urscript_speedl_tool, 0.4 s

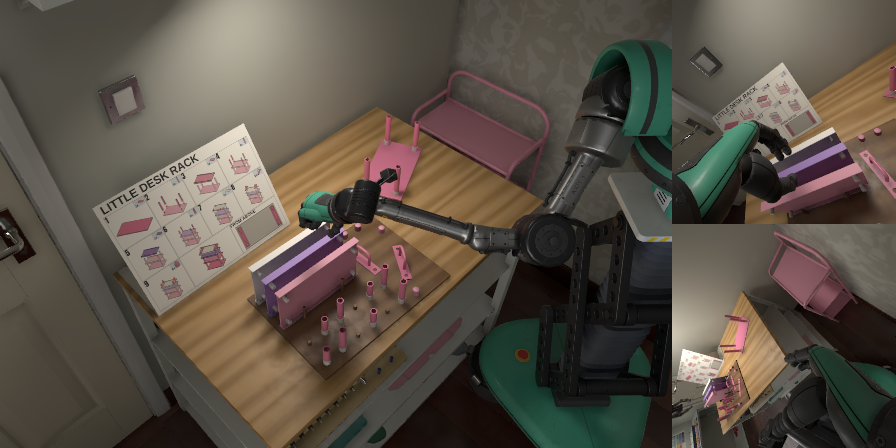R 773 897 1157, -86 13 -50, -26 72 64, 96, tips 15 -12 123, 21 106 124, 4 106 125, -13 107 122, -28 104 102. L -36 906 821, -6 99 11, 74 12 -66, 27, tips 15 -26 124, 24 -68 125, 6 -68 126, -10 -40 66, -21 -39 60. Base. Camera 1152, -1 74 68, 100 1 0

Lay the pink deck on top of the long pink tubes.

speedl(in_tool([0.000, 0.000, 0.000, 0.00, 0.00, 0.00]), a=5) # right
rq_move(0) # right
set_thumb([0.000, 0.000, 0.000]) # right
set_index([0.000, 0.000, 0.000]) # right
set_middle([0.000, 0.000, 0.000]) # right
set_ring([0.000, 0.000, 0.000]) # right
set_little([0.000, 0.000, 0.000]) # right
speedl(in_tool([-0.052, 0.034, 0.160, 0.17, -0.07, 0.21]), a=5) # left
rq_move(184) # left
set_thumb([0.000, 0.000, 0.000]) # left
set_index([0.000, 0.000, 0.000]) # left
set_middle([0.000, 0.000, 0.000]) # left
set_ring([0.000, 0.000, 0.000]) # left
set_little([0.000, 0.000, 0.000]) # left
set_base([0.000, 0.000, 0.000])
